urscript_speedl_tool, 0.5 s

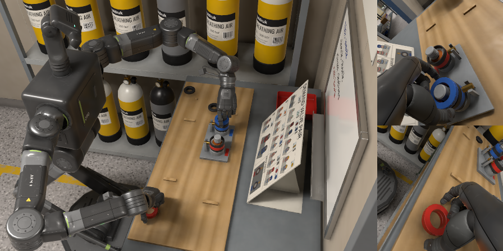R -199 1195 791, 0 100 0, 28 0 96, 49, tips 15 3 125, 15 91 125, 6 43 74, -10 40 66, -21 39 60. L 79 1129 1170, 0 100 1, 13 -1 99, 38, tips 16 -11 124, 16 -83 125, 6 -45 62, -10 -43 56, -22 -41 51. Base. Camera 2049, -4 70 71, 100 5 0

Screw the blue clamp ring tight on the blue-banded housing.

speedl(in_tool([0.001, 0.001, -0.001, 0.00, 0.00, 0.00]), a=5) # right
rq_move(123) # right
set_thumb([0.000, 0.000, 0.000]) # right
set_index([0.000, 0.000, 0.000]) # right
set_middle([0.000, 0.000, 0.000]) # right
set_ring([0.000, 0.000, 0.000]) # right
set_little([0.000, 0.000, 0.000]) # right
speedl(in_tool([0.001, 0.002, -0.001, 0.01, 0.01, -1.38]), a=5) # left
rq_move(141) # left
set_thumb([-0.002, 0.003, 0.000]) # left
set_index([0.000, -0.001, 0.000]) # left
set_middle([0.000, 0.003, 0.021]) # left
set_ring([0.001, 0.003, 0.015]) # left
set_little([0.001, 0.004, 0.013]) # left
set_base([0.000, 0.000, 0.000])
